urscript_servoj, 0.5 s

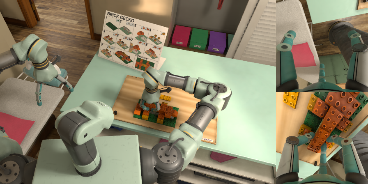R joints 85 48 -90 114 -132 107 52, 460 -233 59, 4 -3 -100, -94 34 -5, 28, tips 0 -31 147, 14 12 143, -11 12 143. L joints 108 45 -89 109 -116 122 -67, 450 218 235, 0 0 -100, 0 -100 0, 142, tips 0 82 147, 71 -41 147, -71 -41 147. Torso joints 370. Base. Camera -209 -106 970, 65 -6 -76, -7 -100 2
servoj([1.4817, 0.8327, -1.5753, 1.9870, -2.3037, 1.8748, 0.9088]) # right
rq_move(205) # right
set_thumb([0.000, -0.031, 0.147]) # right
set_index([0.014, 0.012, 0.143]) # right
set_middle([-0.011, 0.012, 0.143]) # right
servoj([1.8914, 0.7884, -1.5578, 1.9027, -2.0163, 2.1346, -1.1698]) # left
rq_move(0) # left
set_thumb([0.000, 0.082, 0.147]) # left
set_index([0.071, -0.041, 0.147]) # left
set_middle([-0.071, -0.041, 0.147]) # left
set_torso([0.370])
set_base([0.000, 0.000, 0.0000])

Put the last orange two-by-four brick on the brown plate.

servoj([1.4799, 0.8327, -1.5769, 1.9922, -2.3137, 1.8705, 0.9168]) # right
rq_move(168) # right
set_thumb([0.000, -0.040, 0.146]) # right
set_index([0.029, 0.019, 0.145]) # right
set_middle([-0.029, 0.019, 0.145]) # right
servoj([1.8913, 0.7878, -1.5582, 1.9015, -2.0164, 2.1345, -1.1704]) # left
set_base([0.000, 0.000, 0.0001])
